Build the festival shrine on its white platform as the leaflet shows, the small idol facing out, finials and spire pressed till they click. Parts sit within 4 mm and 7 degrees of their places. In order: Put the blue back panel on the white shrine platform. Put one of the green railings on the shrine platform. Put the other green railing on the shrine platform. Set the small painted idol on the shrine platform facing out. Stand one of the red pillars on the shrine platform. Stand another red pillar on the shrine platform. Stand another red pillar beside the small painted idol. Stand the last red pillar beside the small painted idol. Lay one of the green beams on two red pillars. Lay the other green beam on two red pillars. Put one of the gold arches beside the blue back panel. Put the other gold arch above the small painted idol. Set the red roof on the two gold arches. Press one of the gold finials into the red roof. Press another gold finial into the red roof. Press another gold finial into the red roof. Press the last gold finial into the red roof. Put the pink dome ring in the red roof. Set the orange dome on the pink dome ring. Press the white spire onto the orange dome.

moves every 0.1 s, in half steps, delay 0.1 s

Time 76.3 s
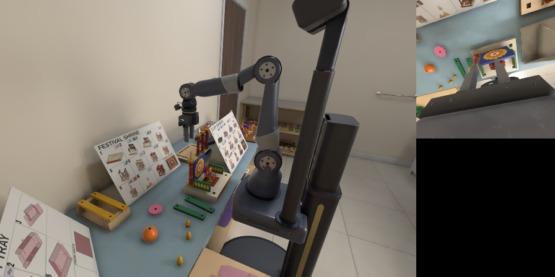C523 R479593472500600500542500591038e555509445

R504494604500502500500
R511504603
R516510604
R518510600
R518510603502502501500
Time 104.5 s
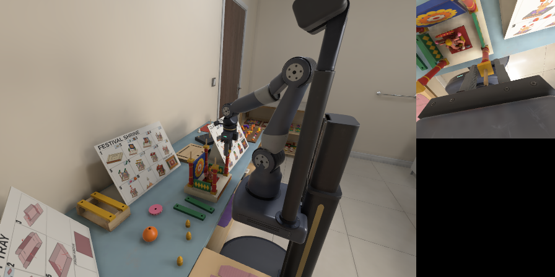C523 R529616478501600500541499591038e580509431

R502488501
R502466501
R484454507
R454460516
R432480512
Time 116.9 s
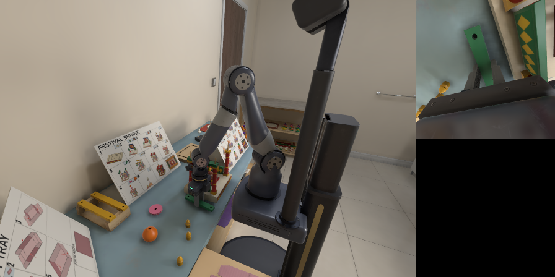C523 R495653427500600500553500585025e530517433

R507436481
R506416483500498500500
R506406487500496500500
R505400492
R505398496
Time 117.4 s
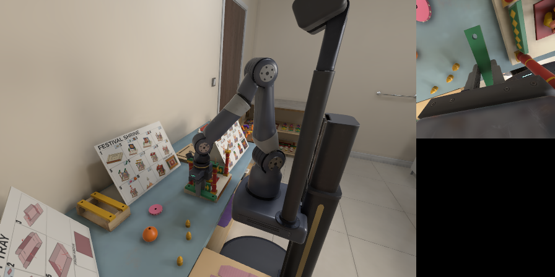C523 R496633422499600500551500586025e550510436

R505400503499496497500
R508404517
R514408535500496500500
R518422558500496500500
R522442578501496498500
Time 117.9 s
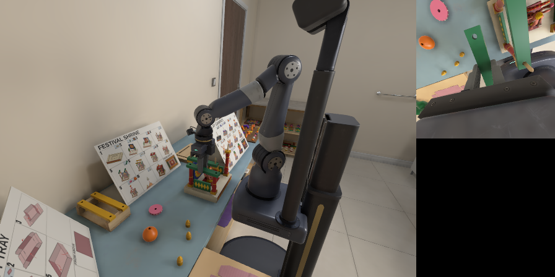C523 R498609424500600500548500587025e572508441

R524462590503496499500
R527476597
R528484600501498498500
R528488600501496498500
R527488601503496499500
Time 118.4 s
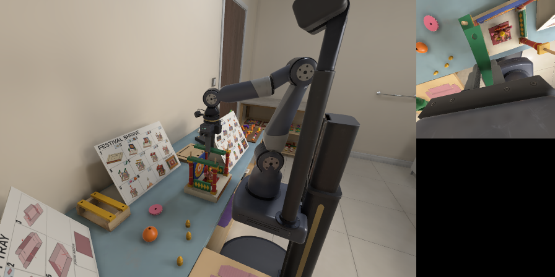C523 R505595449500600499545501589025e585509439

R527488601
R528490602503498499500
R528490602503496499500
R526492599503496499500
R525498593
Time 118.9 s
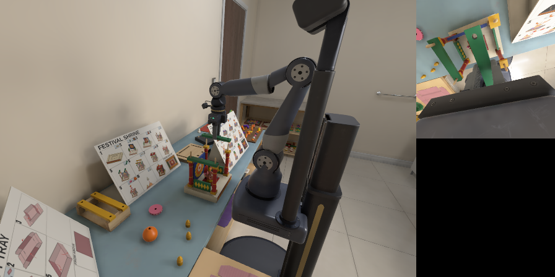C523 R513592475499600499542501591025e582509433

R514520561501498498500
R506540525
R502532508
hold
hold
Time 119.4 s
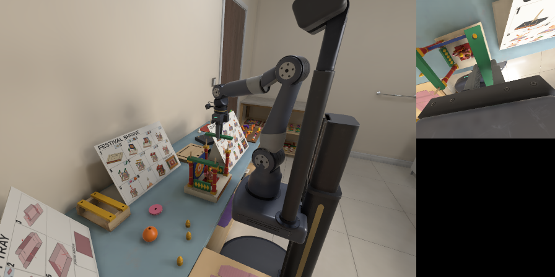C523 R517597488500600500541500591025e575508435

hold
R493502489
R489506477
R489508479
R494510487
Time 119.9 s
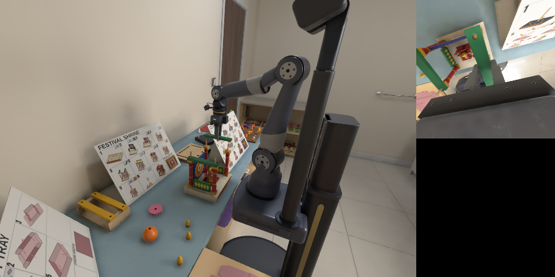C523 R515598485500600500541500591025e576508435

R499512494
R500514500
R499520502
R500526500
R500532500
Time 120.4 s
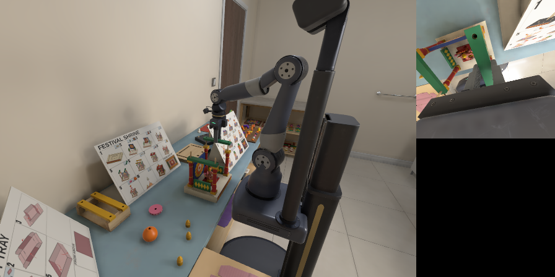C523 R514602484500600500541500591025e575508436

R502538501
R502534501
R500524500
R500512500
hold
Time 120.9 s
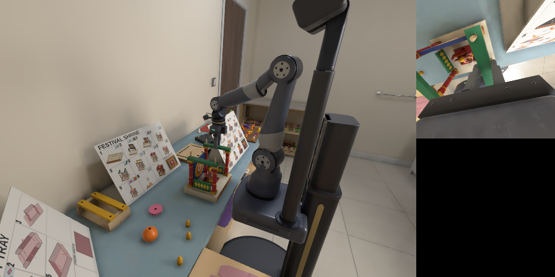C523 R514611484500600500541500591025e571508439

hold
R502498501500500500513
hold
hold
hold
R500496500
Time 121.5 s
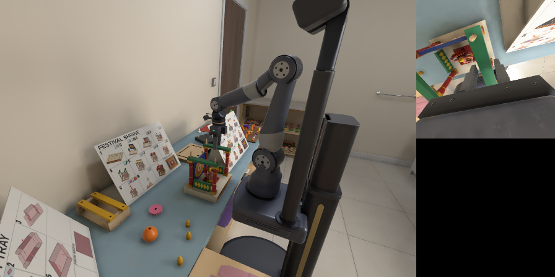C523 R515611484500600500541500591038e571508439

R500476500
R495454497502500501500
R468454480502500504500
R434468462501500506503
R416482450501500506500
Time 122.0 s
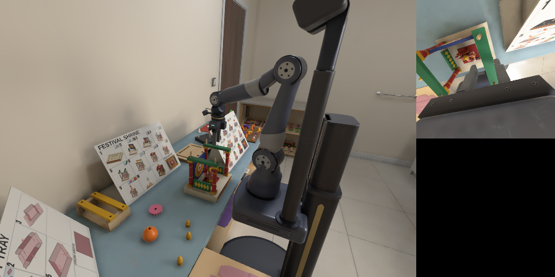C523 R511603482499600501541499591038e574508437

R409488446501500506500
R407492445501500506500
R406492446501502506500
R404494445500502507500
R407496445500500507500
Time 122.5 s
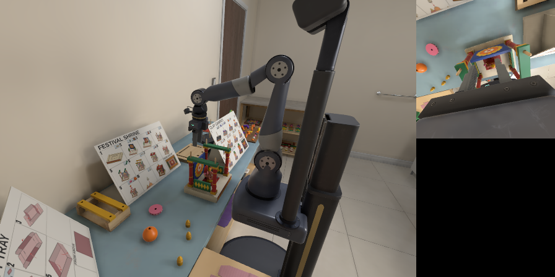C523 R486599468495600504541499591041e564508442

R407498445501500506500
R407502445501500506500
R405508444500500507500
R404512445502500508500
R406514446503500507500
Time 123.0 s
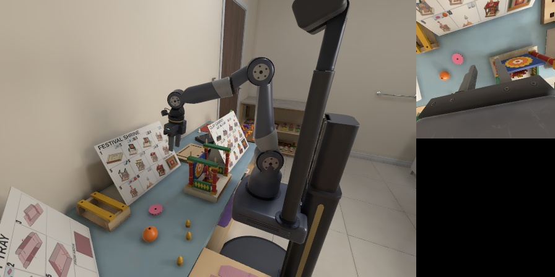C523 R461600452490599505542500591041e546511443

R408518447501502506500
R408522447500502507500
R410526449502500508500
R411528447502500508500
R412532448503500507500
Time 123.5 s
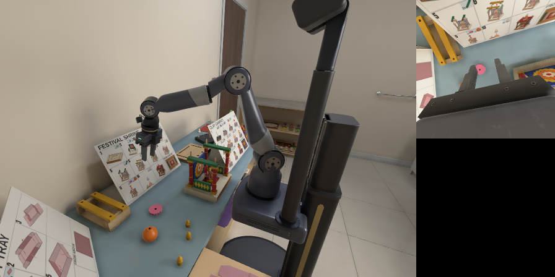C523 R435605438484598508542499591041e524519438

R411532450503500507500
R411532450500500507500
R413532451500500507500
R418532454503502507500
R433526463
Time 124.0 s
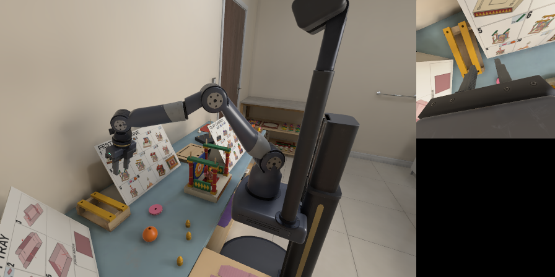C523 R412613424480597510543500590041e504536430

R451518472500500504500
R475508487
hold
hold
hold
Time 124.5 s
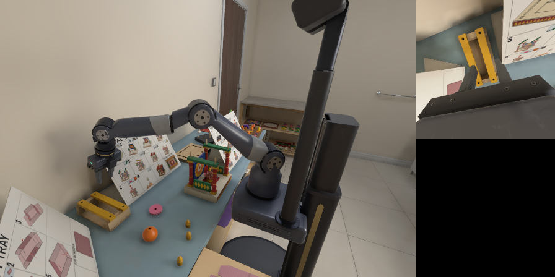C523 R399619416477597511543500590041e495548426

hold
hold
hold
R504496500
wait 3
R502520501
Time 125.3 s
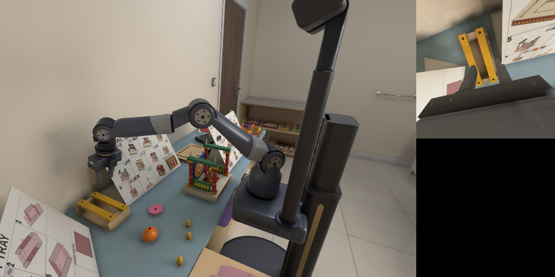C523 R399618416477597511543500590041e495547426

R499546502
R499572502502498501500
R499580502
R500570500
R502552501
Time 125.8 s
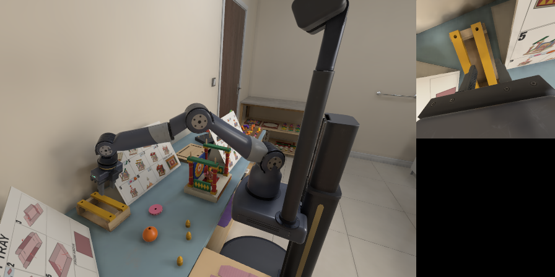C523 R398635416477597511542500591041e492552425

R502526501
hold
hold
hold
R503518499498500499500
R503536499
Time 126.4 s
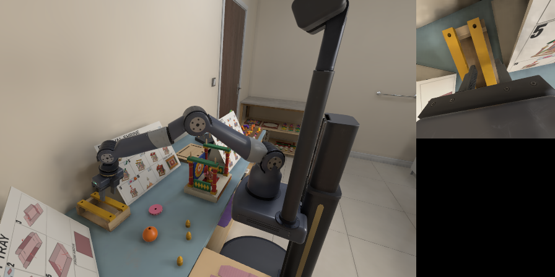C523 R398640417476596511543500591041e491554425

R502536501
R502520501
R503510499
hold
hold
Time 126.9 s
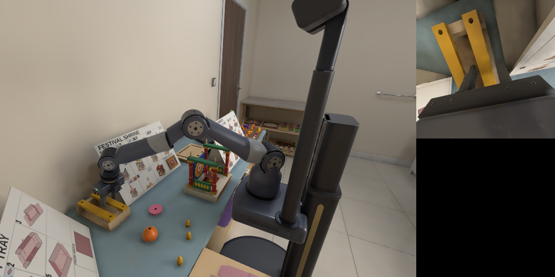C523 R398648416477597511543500590041e489558425

R502496501500500500460
hold
R503498502
hold
hold
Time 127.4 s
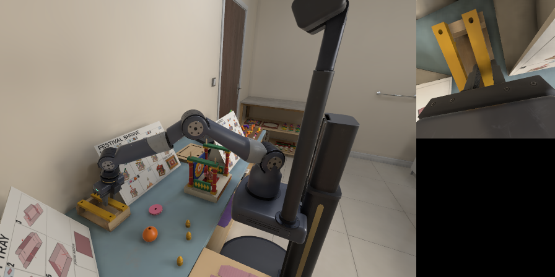C523 R398647416477597511543500591025e489558425

hold
R502494501
R502476501
R508452498
R528434489
R550424480
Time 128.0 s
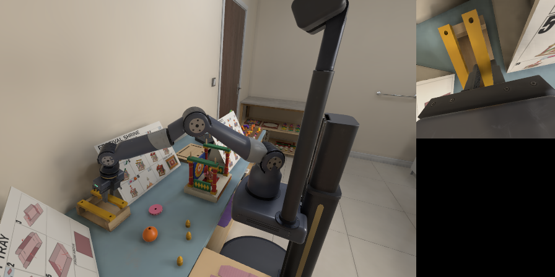C523 R399641416477597511543500590025e490555425

R567422476
R572424479
R570428489500506500500
R569432503500512500500
R565438517498522499500
